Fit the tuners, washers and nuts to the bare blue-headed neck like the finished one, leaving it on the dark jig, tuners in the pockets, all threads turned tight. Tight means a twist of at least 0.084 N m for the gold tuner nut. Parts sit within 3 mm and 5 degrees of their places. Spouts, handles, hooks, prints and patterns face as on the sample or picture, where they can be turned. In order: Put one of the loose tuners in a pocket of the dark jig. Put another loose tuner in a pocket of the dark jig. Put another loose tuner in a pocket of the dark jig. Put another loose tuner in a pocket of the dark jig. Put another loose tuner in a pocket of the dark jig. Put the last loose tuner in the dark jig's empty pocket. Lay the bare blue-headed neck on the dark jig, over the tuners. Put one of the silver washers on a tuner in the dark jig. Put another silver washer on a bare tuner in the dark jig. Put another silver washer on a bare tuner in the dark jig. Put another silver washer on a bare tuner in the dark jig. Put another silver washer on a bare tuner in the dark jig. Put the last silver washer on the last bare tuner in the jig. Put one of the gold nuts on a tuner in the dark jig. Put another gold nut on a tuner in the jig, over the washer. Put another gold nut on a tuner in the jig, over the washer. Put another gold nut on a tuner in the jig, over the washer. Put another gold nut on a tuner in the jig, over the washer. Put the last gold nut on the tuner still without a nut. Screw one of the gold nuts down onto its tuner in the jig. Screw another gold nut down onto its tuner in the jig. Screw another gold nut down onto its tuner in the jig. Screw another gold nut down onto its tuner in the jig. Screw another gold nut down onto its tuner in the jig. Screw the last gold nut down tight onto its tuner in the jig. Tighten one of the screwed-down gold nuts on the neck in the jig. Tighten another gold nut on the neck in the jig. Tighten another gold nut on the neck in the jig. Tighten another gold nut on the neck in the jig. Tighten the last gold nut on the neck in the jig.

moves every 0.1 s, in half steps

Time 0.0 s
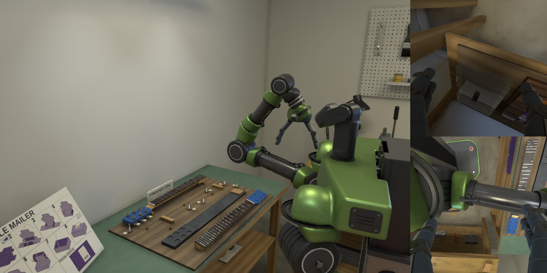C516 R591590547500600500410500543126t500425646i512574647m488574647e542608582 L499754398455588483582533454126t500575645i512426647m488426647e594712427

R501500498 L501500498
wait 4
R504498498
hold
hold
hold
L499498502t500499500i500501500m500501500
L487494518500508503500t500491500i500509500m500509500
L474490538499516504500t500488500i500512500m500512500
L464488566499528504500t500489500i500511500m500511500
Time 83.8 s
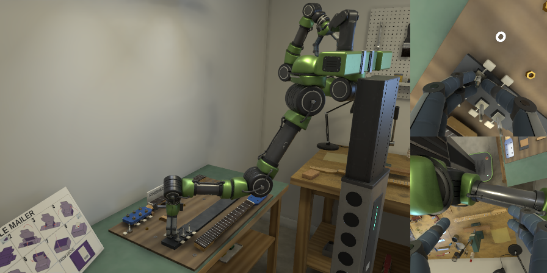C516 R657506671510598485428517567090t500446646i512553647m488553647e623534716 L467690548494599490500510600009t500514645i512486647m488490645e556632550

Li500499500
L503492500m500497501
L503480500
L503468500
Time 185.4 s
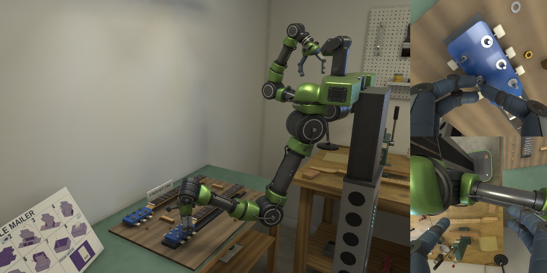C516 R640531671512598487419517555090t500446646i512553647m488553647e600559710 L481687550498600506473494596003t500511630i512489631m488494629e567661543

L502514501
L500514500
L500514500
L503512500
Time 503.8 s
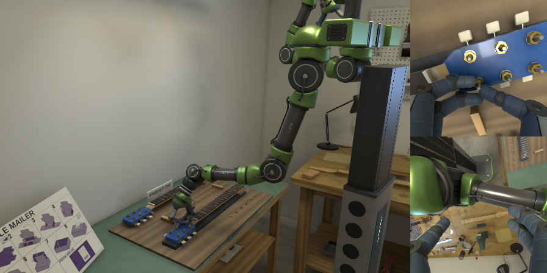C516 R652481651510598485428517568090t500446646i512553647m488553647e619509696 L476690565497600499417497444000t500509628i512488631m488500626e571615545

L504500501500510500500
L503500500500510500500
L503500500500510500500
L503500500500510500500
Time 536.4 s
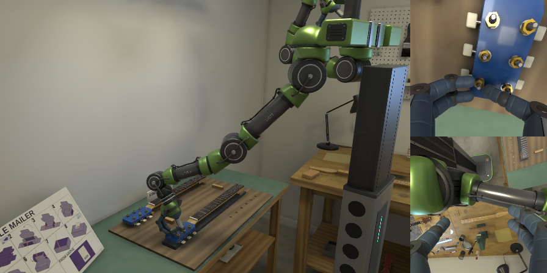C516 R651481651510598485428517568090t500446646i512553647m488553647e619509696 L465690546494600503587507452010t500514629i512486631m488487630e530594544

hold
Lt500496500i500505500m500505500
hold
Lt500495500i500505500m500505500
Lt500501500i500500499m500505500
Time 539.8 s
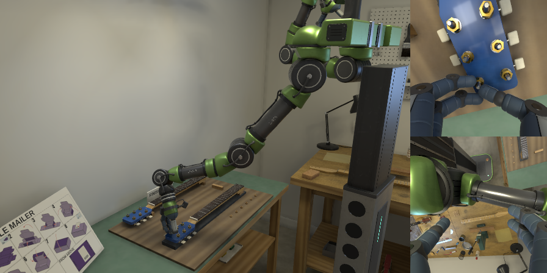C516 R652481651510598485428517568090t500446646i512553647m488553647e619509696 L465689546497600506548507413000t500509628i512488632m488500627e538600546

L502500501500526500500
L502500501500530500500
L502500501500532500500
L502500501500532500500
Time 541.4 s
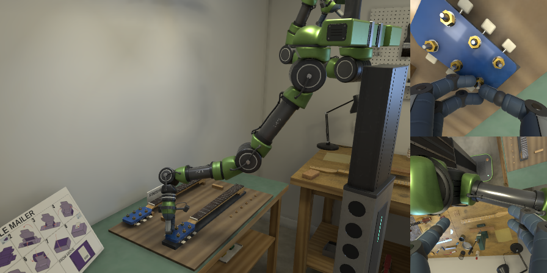C516 R652481651510598485428517568090t500446646i512553647m488553647e619509696 L465689547500600507501507400000t500509628i512488632m488500627e545604546

L502500501500510500500
L502500501500510500500
L502500501500508500500
L502500501500508500500
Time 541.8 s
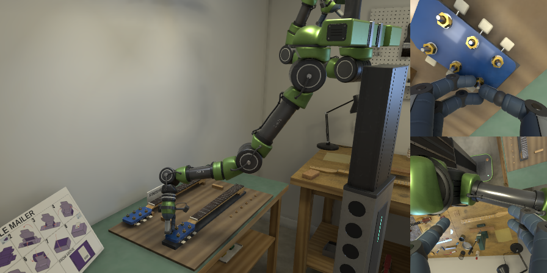C516 R652481651510598485428517568090t500446646i512553647m488553647e619509696 L465689547501600507496507400000t500509628i512488632m488500627e546605546

L503498500500498500500
hold
hold
hold
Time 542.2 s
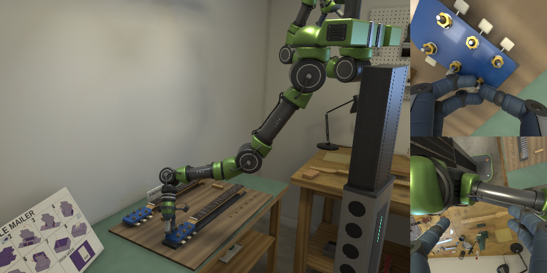C516 R651481651510598485428517568090t500446646i512553647m488553647e619509696 L465689547501600507497507400000t500509628i512488632m488500627e546605546

hold
Lt500492495i500511494m500502498
Lt500499499i500502499m500501500
Lt500501500i500499500m500499500
Lt500503500i500497500m500497500
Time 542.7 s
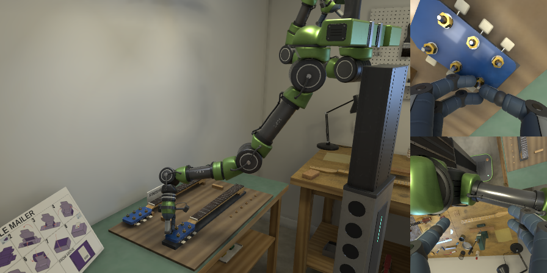C516 R652481651510598485428517568090t500446646i512553647m488553647e619509696 L465689547501600507497507400000t500509628i512488632m488499627e546605546

Lt500504500i500495500m500496500
Li500497499m500491501
L501498498i500500499m500492502
Lt500502500m500493502
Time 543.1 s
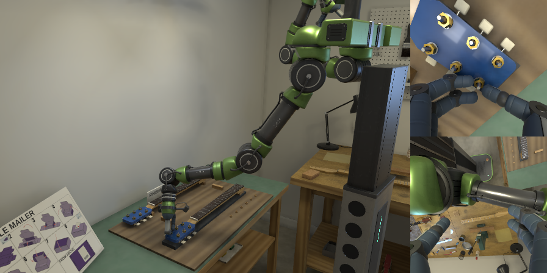C516 R652481651510598485428517568090t500446646i512553647m488553647e619509696 L465689547501600507497507400008t500513629i512485631m488491628e546605546

L501494498t500501501i500502500m500495502
L501484498t500501501
L504478498500492503500
L510480497499468502500m500499501
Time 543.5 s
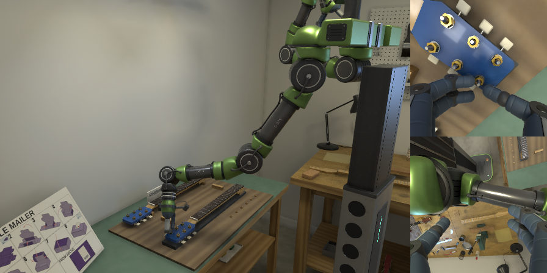C516 R651481651510598485428517568090t500446646i512553647m488553647e619509696 L465687547500600507498507400010t500514629i512487631m488488630e546605545

L515486493499440502500m500499501
L520490493499408502500
L521492491501386506500i500500499
L521494491503372512500
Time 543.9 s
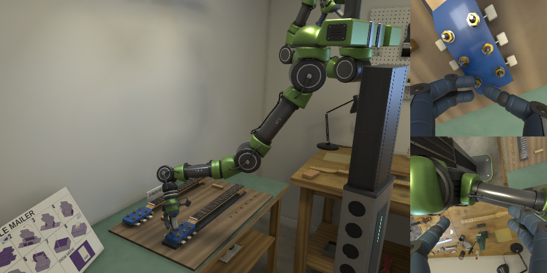C516 R652481651510598485428517568090t500446646i512553647m488553647e619509696 L467686546495600506545508411010t500514629i512487631m488487631e544604545

L523494489507368518500
L524494491510368520500
L523494489514366515500
L521494491517366507500
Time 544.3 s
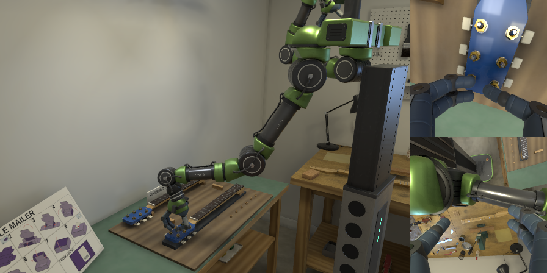C516 R652481651510598485428517568090t500446646i512553647m488553647e619509696 L470685545481598502591518463010t500514629i512487630m488487631e548606542

L519494491519366501500
L518494493521366495500
L518494493521366491500
L516496492522366484500
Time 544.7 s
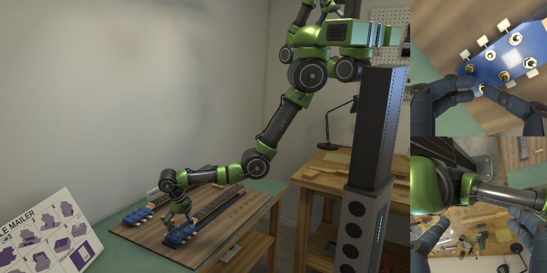C516 R651481651510598485428517568090t500446646i512553647m488553647e619509696 L472685544482598499592517535010t500514629i512487630m488487631e550608538

L516498492520366480500
L516500492518366476500
L516504492513366475500
L515508493511364478500
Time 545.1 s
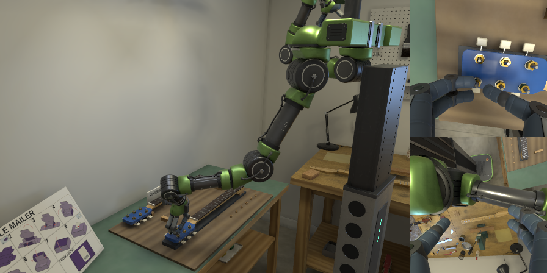C516 R651481651510598485428517568090t500446646i512553647m488553647e619509696 L474685542495600499546503589010t500514629i512487630m488487631e553609534

L511514495509364484500
L508518499509364491500
L507518500507372498500
L504516501506390502500
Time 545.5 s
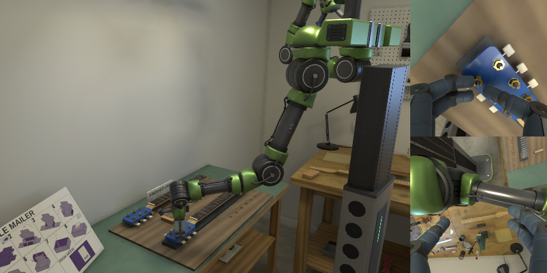C516 R651481651510598485428517568090t500446646i512553647m488553647e619509696 L475688542500600502475498597010t500514629i512487630m488487631e562612533

L504512501503418502500
L503508500503450502500
hold
hold
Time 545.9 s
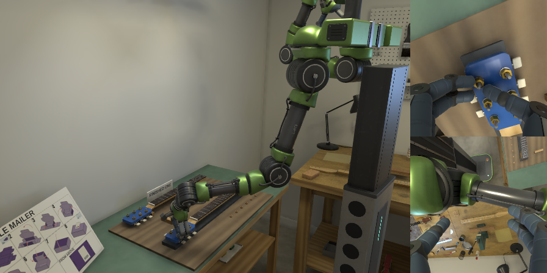C516 R652481651510598485428517568090t500446646i512553647m488553647e618509696 L476690542499600503449496586010t500514629i512487630m488487631e569614534

hold
hold
hold
Lt500495500i500505500m500505500
hold
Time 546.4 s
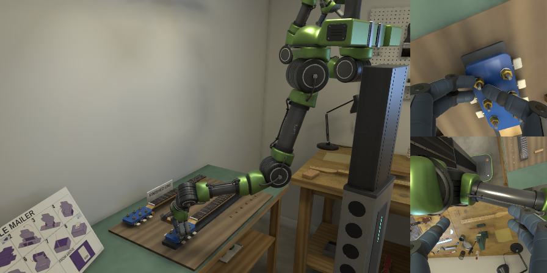C516 R652481651510598485428517568090t500446646i512553647m488553647e619509696 L476690542499600503449496586006t500512630i512488631m488489631e569615534

Lt500497500i500502500m500505500
Lt500501500i500499500m500505500
Lt500498498i500502498m500501499
Lt500495497i500504498m500501498
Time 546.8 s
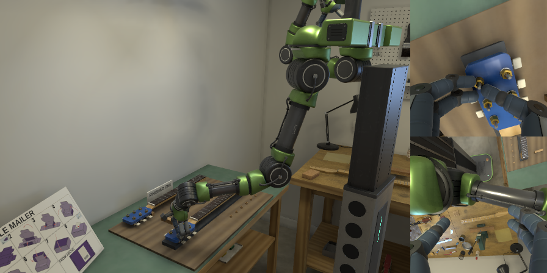C516 R652481651509598485428517568090t500446646i512553647m488553647e619509696 L476690542499600503449496586003t500511629i512488631m488493630e569615534

Lm500500499
Lt500497499
hold
Lt500497499i500505498m500501500
hold
Lt500496498m500502499
L503500500500502500500i500506497
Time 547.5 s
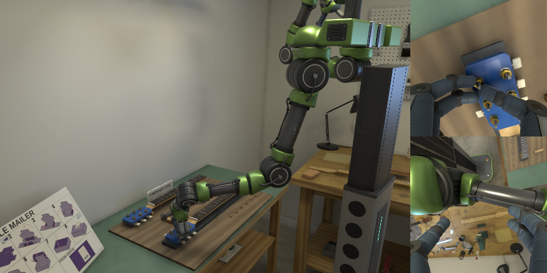C516 R652481651509598485428517568090t500446646i512553647m488553647e618509696 L476690542499600503449496586000t500509628i512488631m488495629e569615534

L503500500500508500500t500495498i500507497m500502499
L503500500500516500500t500495497
L501500498500520500500
L502500497500522500500t500493496i500509496m500502499
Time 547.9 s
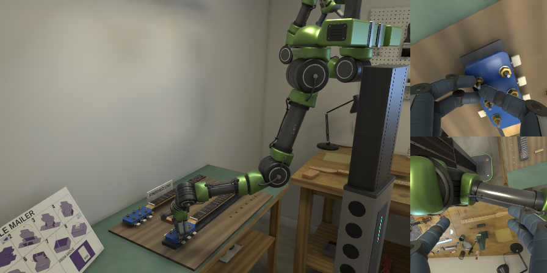C516 R652481651510598485428517568090t500446646i512553647m488553647e618509696 L476690542499600503455496589000t500509628i512488631m488496628e568614534

L502500497500522500500
L502500497500524500500
L502500497500524500500t500492495i500510495m500502499
L501500498500524500500
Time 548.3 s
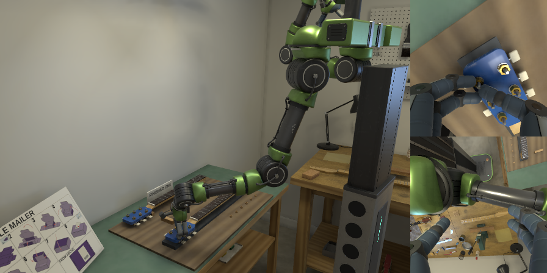C516 R652481651509598485428517568090t500446646i512553647m488553647e619509696 L476690542499600503467497594000t500509628i512488631m488498628e566614534

L501500498500522500500
L501500498500522500500t500490494i500511494m500502498
L502500497500522500500
L502500497500524500500t500490493i500512493m500503498
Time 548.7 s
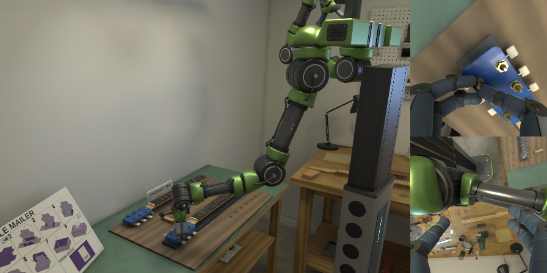C516 R652481651509598485428517568090t500446646i512553647m488553647e619509696 L476690542499600503479497598000t500508628i512488631m488498627e563613533

L502500497500524500500
L502500497500524500500t500489493i500513493
L501500498500522500500
L501500498500522500500t500488492i500514492m500503498
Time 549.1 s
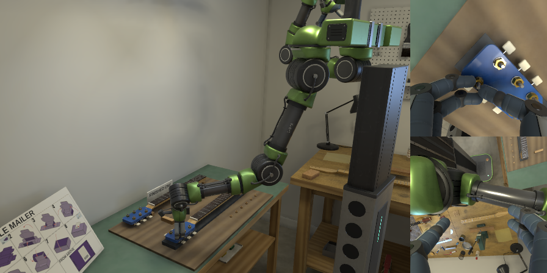C516 R652481651510598485428517568090t500446646i512553647m488553647e619509696 L476690542500600503492497600000t500508628i512487631m488499627e561612533

L501500498500522500500
L501500498500524500500
L501500498501524498500
L501500498501524498500
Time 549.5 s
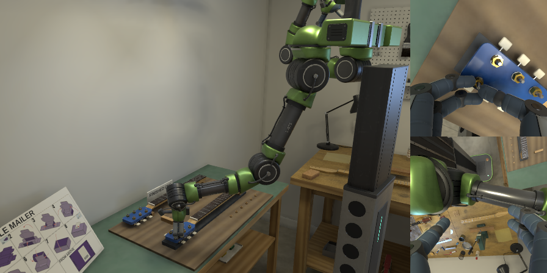C516 R652481651509598485428517568090t500446646i512553647m488553647e619509696 L476690542500600503504497600000t500508628i512487631m488499627e558611533

L502500497500526500500
L502500497500528500500
L502500497500532500500
L501500498500532500500
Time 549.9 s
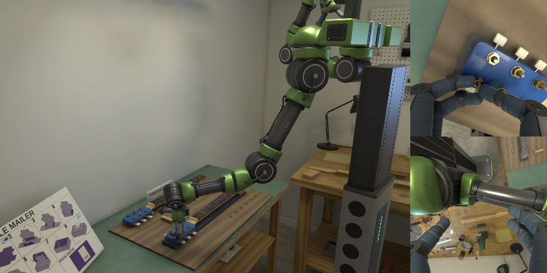C516 R652481651510598485428517568090t500446646i512553647m488553647e619509696 L476690541501600503520497598000t500508628i512487631m488499627e555609532

L501500498500532500500
L501500498500532500500
L500500497500532500500
L500500497500532500500
